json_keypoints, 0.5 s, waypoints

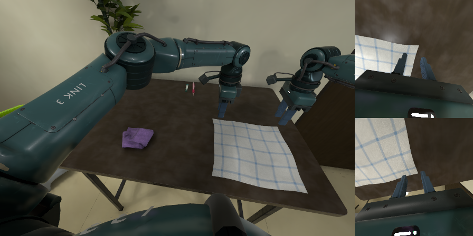R 571 -247 806, -2 0 -100, 100 5 -2, 36. L 558 -35 804, -2 -1 -100, 100 5 -2, 36. Base. Camera 110 21 1156, 71 19 -68, 26 -97 0
{"right": {"points": [574.0, -247.0, 925.9, 543.4, -248.6, 806.6, 599.0, -245.9, 805.3]}, "left": {"points": [560.8, -33.7, 923.9, 585.8, -33.5, 803.3, 530.1, -36.0, 804.6]}, "base": [0.0, 0.0, 0.000]}

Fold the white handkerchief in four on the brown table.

{"right": {"points": [570.1, -244.6, 877.2, 538.4, -245.3, 758.2, 594.1, -243.2, 756.4]}, "left": {"points": [561.3, -29.5, 877.6, 584.6, -30.0, 756.6, 528.8, -31.8, 758.7]}}
